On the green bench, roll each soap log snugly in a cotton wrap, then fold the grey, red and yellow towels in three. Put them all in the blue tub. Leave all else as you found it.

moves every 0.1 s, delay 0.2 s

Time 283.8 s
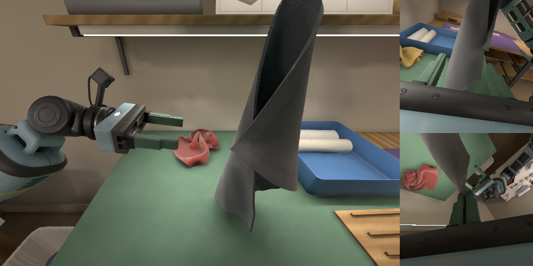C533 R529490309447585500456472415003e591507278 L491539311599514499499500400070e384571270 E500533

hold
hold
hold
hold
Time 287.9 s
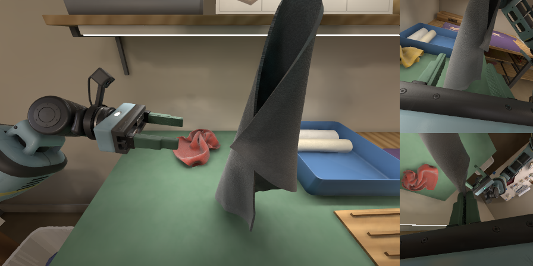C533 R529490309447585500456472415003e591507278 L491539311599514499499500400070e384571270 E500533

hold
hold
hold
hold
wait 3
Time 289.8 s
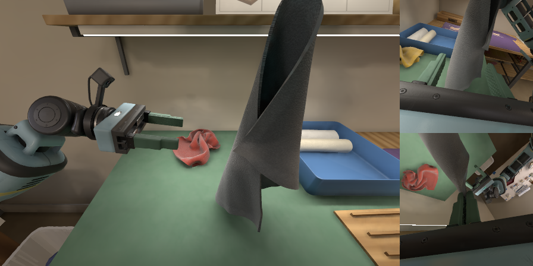C533 R529490309447585500456472415003e591507278 L491539311599514499499500400070e384571270 E500533

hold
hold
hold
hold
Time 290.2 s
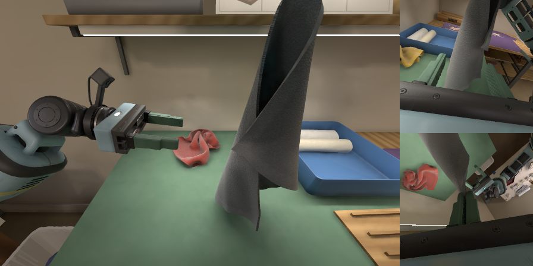C533 R529490309447585500456472415003e591507278 L491539311599514499499500400070e384571270 E500533

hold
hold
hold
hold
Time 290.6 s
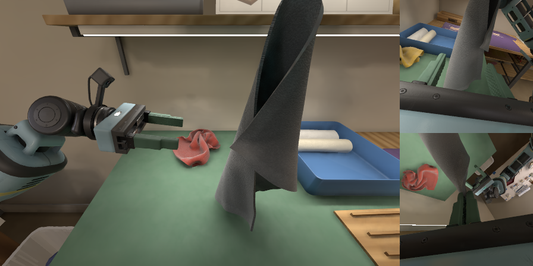C533 R529490309447585500456472415003e591507278 L491539311599514499499500400070e384571270 E500533

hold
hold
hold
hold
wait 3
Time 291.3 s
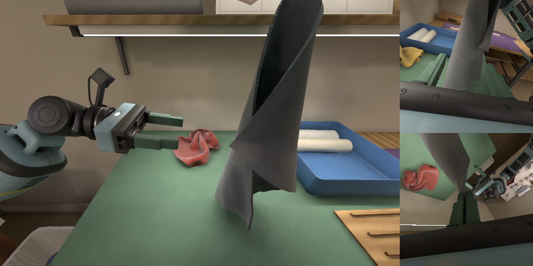C533 R529490309447585500456472415003e591507278 L491539311599514499499500400070e384571270 E500533

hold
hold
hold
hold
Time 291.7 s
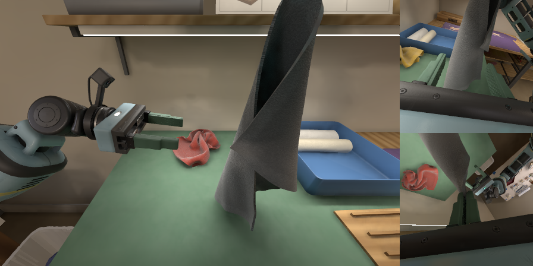C533 R529490309447585500456472415003e591507278 L491539311599514499499500400070e384571270 E500533

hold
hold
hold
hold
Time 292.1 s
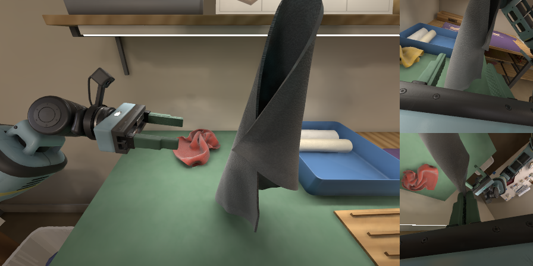C533 R529490309447585500456472415003e591507278 L491539311599514499499500400070e384571270 E500533

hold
L503500497500502499495
L507501493500506498500
L511501491499509498496
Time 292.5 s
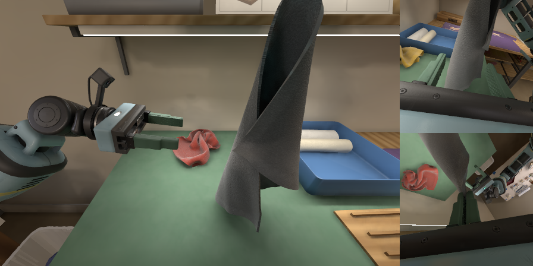C533 R529490309447585500456472415003e591507278 L491539311599514499499500400069e385572270 E500533

L514501490499511497500e516507509
L515501488500513496496e519508510
L516502487499513496500
L517501487499513496496
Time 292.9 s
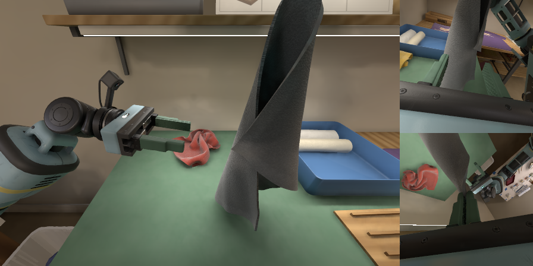C533 R529491309447585500456472415003e591507278 L496540307598509485485499401057e392576274 E500533

L516500489499512496500
L517501491500508498496
L518501492
L518500493500500500496
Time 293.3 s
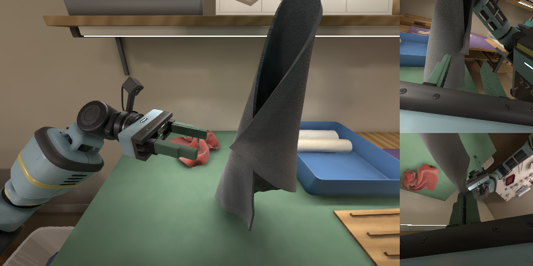C533 R529491309447585500456472415003e591507278 L503540302594503467467500406049e401579278 E500533

L516500493
L513501495500500500496
L510500497e504498503
L505500499500500500495e501497502
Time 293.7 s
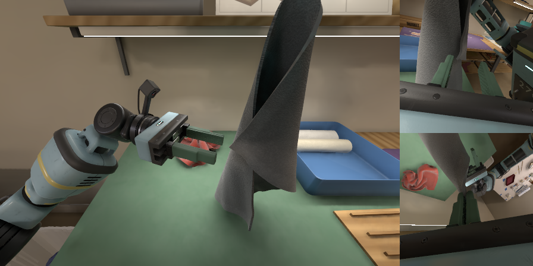C533 R529491309447585500456472415003e591507278 L510541299594504466466500406041e405580280 E500533

hold
hold
L500500500
hold
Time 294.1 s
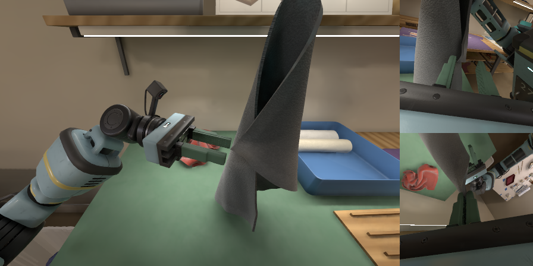C533 R529491309447585500456472415003e591507278 L512541298594504465465500406036e406579280 E500533

hold
hold
hold
L502500498
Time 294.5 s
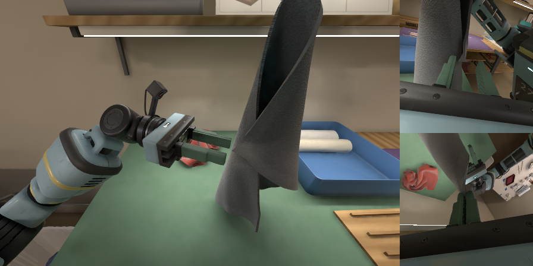C533 R529491309447585500456472415003e591507278 L512541298594504466466500406036e406579280 E500533

L504500497
L507500496
L508500495
L509500495
L509500495
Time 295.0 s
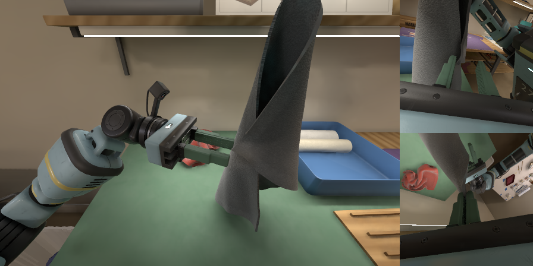C533 R529491309447585500456472415003e591507278 L514541297594504465465500406036e407579281 E500533

L509500496
L508500496
L507501496
L506501497
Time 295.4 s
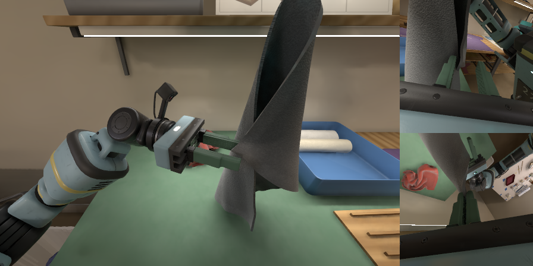C533 R529491309447585500456472415003e591507278 L518541295594504466466500406036e409579282 E500533

hold
hold
L500500500500500500496
hold
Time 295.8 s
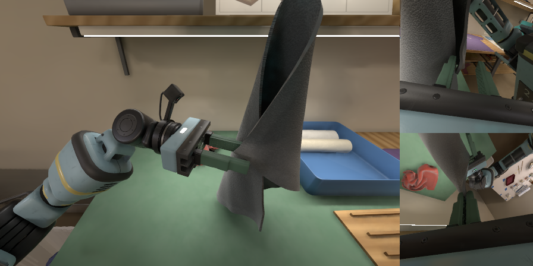C533 R529491309447585500456472415003e591507278 L520541294594504465465500406036e410579282 E500533

L500500500500500500496
L500500500500500500496
L500500500500500500496
L500500500500500500496
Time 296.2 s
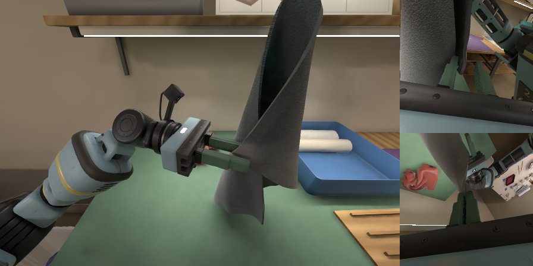C533 R529491309447585500456472415003e591507278 L520541294594504465465500406028e410579282 E500533

L500500500500500500496
L500500500500500500496
L500500500500500500496
L500500500500500500496
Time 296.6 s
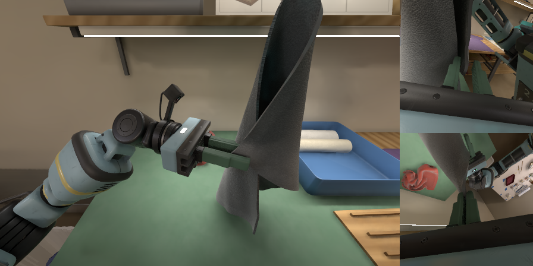C533 R529491309447585500456472415003e591507278 L520541294594504465465500406020e410579282 E500533

L500500500500500500496
L500500500500500500496
L500500500500500500496
hold
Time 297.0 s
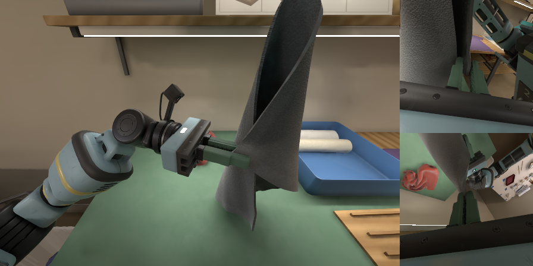C533 R529491309447585500456472415003e591507278 L520541294594504465465500406012e410579282 E500533

L500500500500500500497
hold
L500499500500500500497
hold
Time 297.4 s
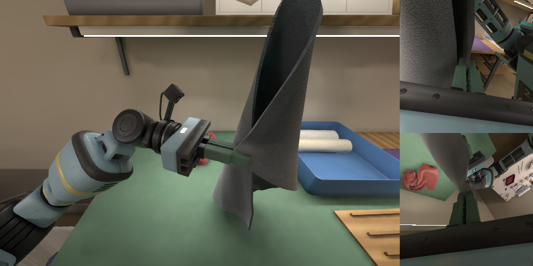C533 R529491309447585500456472415003e591507278 L520541294594504465465500406004e410579282 E500533

hold
L500500500500500500505
hold
hold
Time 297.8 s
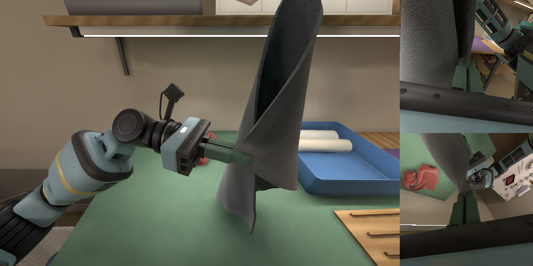C533 R529491309447585500456472415003e591507278 L520541294594504465465500406003e410579282 E500533

hold
hold
hold
hold
